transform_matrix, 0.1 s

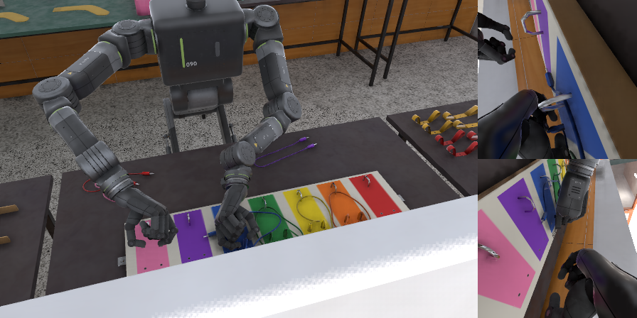R 738 -249 86, 69 -14 -71, 20 98 0, 13, tips 17 27 106, 17 67 107, 6 43 74, -10 41 66, -22 39 60. L 743 -36 32, 80 34 -50, -42 91 -3, 11, tips 17 -28 107, 18 -65 108, 6 -44 68, -10 -42 59, -22 -41 54. Base. Camera 1253 -184 748, -74 19 -65, 26 96 -1
right matrix: -0.692 0.204 0.692 0.738 0.146 0.979 -0.143 -0.249 -0.707 0.002 -0.707 0.086; gripper: 0.013; thumb: 0.017 0.027 0.106; index: 0.017 0.067 0.107; middle: 0.006 0.043 0.074; ring: -0.010 0.041 0.066; little: -0.022 0.039 0.060
left matrix: -0.442 -0.415 0.795 0.743 -0.234 0.909 0.345 -0.036 -0.866 -0.034 -0.499 0.032; gripper: 0.011; thumb: 0.017 -0.028 0.107; index: 0.018 -0.065 0.108; middle: 0.006 -0.044 0.068; ring: -0.010 -0.042 0.059; little: -0.022 -0.041 0.054
base: 0.000 0.000 0.000

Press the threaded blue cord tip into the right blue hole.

right thumb: 0.017 0.028 0.106; little: -0.021 0.039 0.060
left matrix: -0.442 -0.415 0.795 0.741 -0.234 0.909 0.344 -0.037 -0.866 -0.034 -0.499 0.033; thumb: 0.017 -0.029 0.106; index: 0.017 -0.065 0.108; middle: 0.006 -0.044 0.074; ring: -0.010 -0.041 0.065; little: -0.021 -0.039 0.058
